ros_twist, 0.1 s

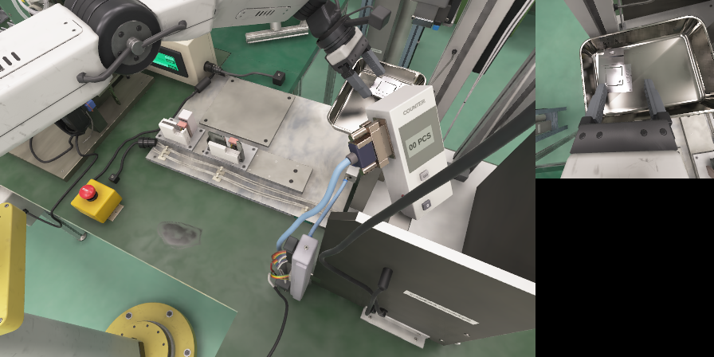R 775 180 930, 50 -58 -64, -76 -65 0, 54. Camera 458 -221 1405, 12 48 -87, 95 -32 -5

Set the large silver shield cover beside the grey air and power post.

twist: {linear: {x: 0.007, y: 0.010, z: -0.024}, angular: {x: 0.00, y: 0.00, z: 0.00}}
gripper: {position: 0.054}
